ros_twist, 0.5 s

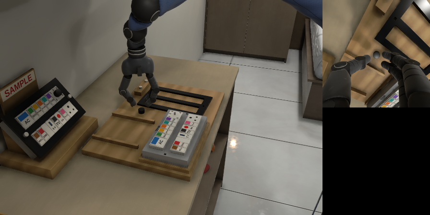R 855 -120 75, -2 -1 -100, -93 -35 2, 29, tips 0 -27 177, 15 25 178, -15 25 178. Base. Camera 587 876 697, 16 -83 -54, -98 -18 -1

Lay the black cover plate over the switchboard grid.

twist: {linear: {x: -0.035, y: -0.029, z: 0.049}, angular: {x: 0.00, y: 0.00, z: 0.32}}
gripper: {position: 0.029}
thumb: {thumb_x: 0.000, thumb_y: 0.000, thumb_z: 0.000}
index: {index_x: 0.000, index_y: 0.000, index_z: 0.000}
middle: {middle_x: 0.000, middle_y: 0.000, middle_z: 0.000}
cmd_vel: {linear: {x: 0.000, y: 0.000}, angular: {z: 0.000}}
